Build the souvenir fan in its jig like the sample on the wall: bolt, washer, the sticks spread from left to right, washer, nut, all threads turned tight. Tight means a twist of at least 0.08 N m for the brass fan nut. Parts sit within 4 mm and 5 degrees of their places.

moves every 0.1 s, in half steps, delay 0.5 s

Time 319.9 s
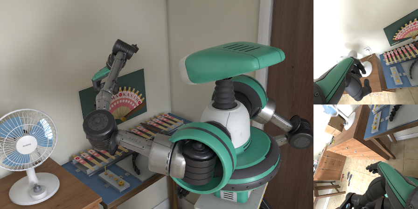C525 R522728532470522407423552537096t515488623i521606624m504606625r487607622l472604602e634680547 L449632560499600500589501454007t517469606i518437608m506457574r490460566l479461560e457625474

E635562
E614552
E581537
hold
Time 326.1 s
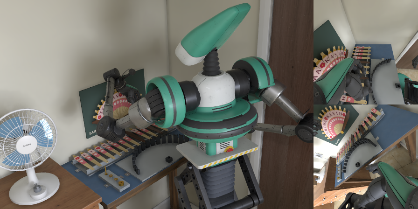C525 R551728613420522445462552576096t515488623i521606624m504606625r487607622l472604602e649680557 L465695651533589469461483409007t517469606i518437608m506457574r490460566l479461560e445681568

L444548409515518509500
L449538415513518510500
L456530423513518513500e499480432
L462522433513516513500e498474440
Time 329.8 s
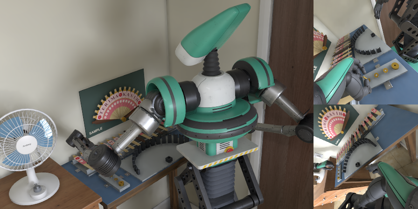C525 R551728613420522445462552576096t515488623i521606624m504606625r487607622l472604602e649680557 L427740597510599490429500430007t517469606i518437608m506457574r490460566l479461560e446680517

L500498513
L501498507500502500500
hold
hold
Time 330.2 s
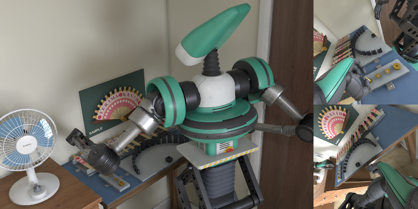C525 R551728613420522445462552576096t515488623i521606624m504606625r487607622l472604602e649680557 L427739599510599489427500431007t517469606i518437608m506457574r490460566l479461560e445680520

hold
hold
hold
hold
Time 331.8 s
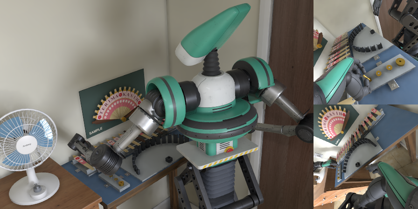C525 R551728613420522445462552576096t515488623i521606624m504606625r487607622l472604602e649680557 L427750601510599489426500432007t517469606i518437608m506457574r490460566l479461560e447685525

hold
Lt500497500i500503500
Lt500495500i500505500
Li500505500
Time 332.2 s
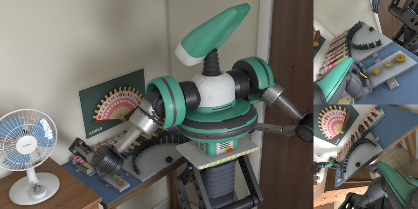C525 R551728613420522445462552576096t515488623i521606624m504606625r487607622l472604602e649680557 L427754601510599489426500432007t517469606i518437608m506457574r490460566l479461560e447686526

Lt500502500i500505500
Li501505500
Li501505500
Lt500500499i500501499
Lt500497499i500502499m500500498r500500498l500500499
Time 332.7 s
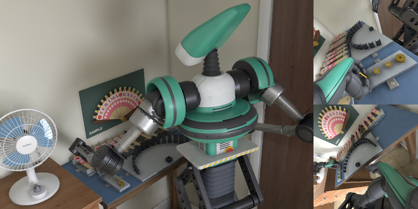C525 R551728613420522445462552576096t515488623i521606624m504606625r487607622l472604602e649680557 L427754601510599489426500432003t517467607i518440608m506457574r490460566l479461560e447686526

Lt500498500i500503500m499500500r500499500l501500500
Lt500496500m500500501r500500501
Lt500495500m500500501r500500501
Lt500498500i500501499
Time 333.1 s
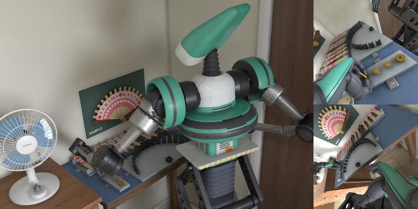C525 R551728613420522445462552576096t515488623i521606624m504606625r487607622l472604602e649680557 L427754601510599489426500432002t517469607i519446608m506457574r490460566l479461560e447686526

Lt501499499i501503498m500500499r500500499l500500499
Lm500500497r500500497l500500498
hold
Lt500498499m500500497r500500497l500500498
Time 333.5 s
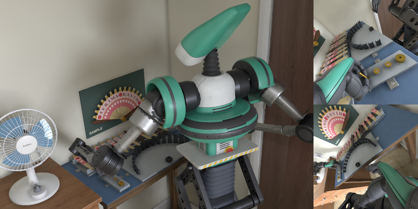C525 R551728613420522445462552576096t515488623i521606624m504606625r487607622l472604602e649680557 L427754601510599489426500432000t517465606i519448608m506457574r490460566l479461560e447686526

hold
hold
L500492500
L500484500m500500499r500499499l500499499
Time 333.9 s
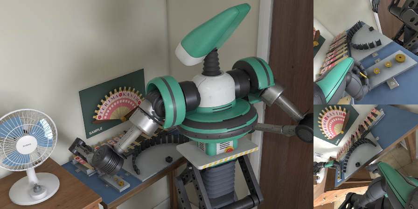C525 R551728613420522445462552576096t515488623i521606624m504606625r487607622l472604602e649680557 L427754601510599489426500432000t518465606i520449608m506457572r490460564l479461558e447686526

L498468501
L498454501
L500442500
L499436498500500500500
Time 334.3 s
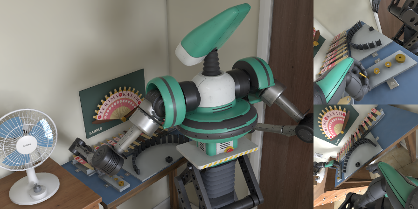C525 R551728613420522445462552576096t515488623i521606624m504606625r487607622l472604602e649680557 L427754601510599489426500432000t517465606i520449608m506457570r490460562l479461557e447686526

L500438500
L500448500
L500462500
L498476501
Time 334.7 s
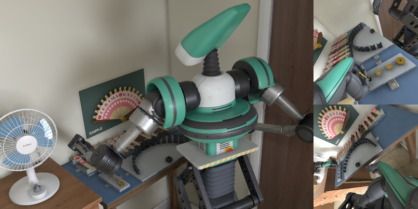C525 R551728613420522445462552576096t515488623i521606624m504606625r487607622l472604602e649680557 L427746602510599489426500432000t517465606i520449608m506457569r490459562l478460556e446683524

hold
L500498500
hold
hold
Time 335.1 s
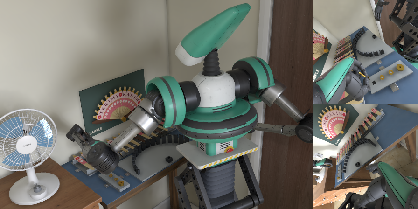C525 R551728613420522445462552576096t515488623i521606624m504606625r487607622l472604602e649680557 L427734601509599489426500432000t517465606i520449608m506457569r490459562l478460556e444679521

hold
B505501504
B511502508
B513503510
B508502506
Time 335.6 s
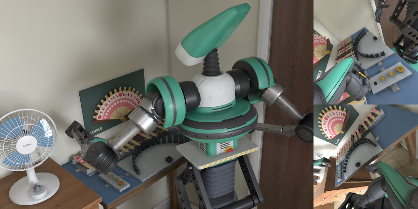C525 R551728613420522445462552576096t515488623i521606624m504606625r487607622l472604602e649680557 L427732601510599489426500432000t517465606i520449608m506457569r490459562l478460556e443679521

hold
hold
hold
hold
hold
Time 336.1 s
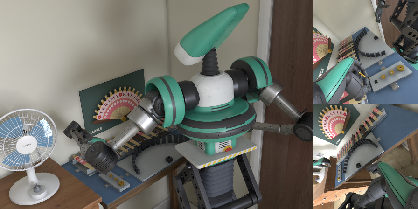C525 R548728617421522443460552575096t515488623i521606624m504606625r487607622l472604602e646680562 L424732602510599489428500431000t517465606i520449608m506457569r490459562l478460556e442679522

hold
hold
hold
hold
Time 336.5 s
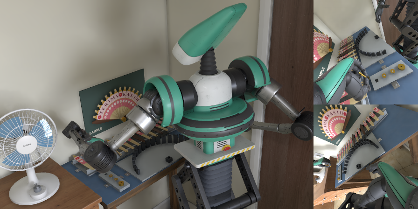C525 R548728616421522443460552575096t515488623i521606624m504606625r487607622l472604602e647680562 L424731601510599490428500431000t517465606i520449608m506457569r490459562l478460556e442679522

L512500503
L525500509
L548500516502500499500
L567500521
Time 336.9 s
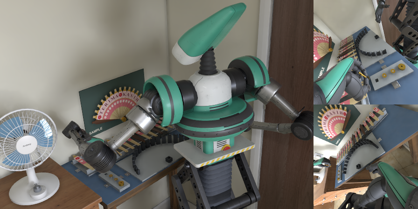C525 R548728617421522443460552575096t515488623i521606624m504606625r487607622l472604602e646680562 L424732602510599490428500431000t517465606i520449608m506457569r490459562l478460556e442679522

L589500527503498498500
L600500531
L606500532503500498500
L604500533503500498500
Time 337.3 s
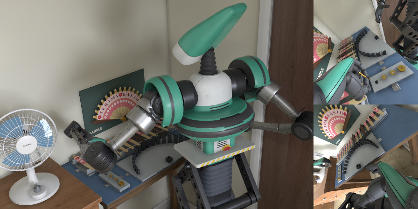C525 R548728616421522443460552575096t515488623i521606624m504606625r487607622l472604602e646680562 L427732603510599489428500431000t517465606i520449608m506457569r490459562l478460556e443679521

L605502535
L605500535503498498500
L607500534505498496500
L604500533
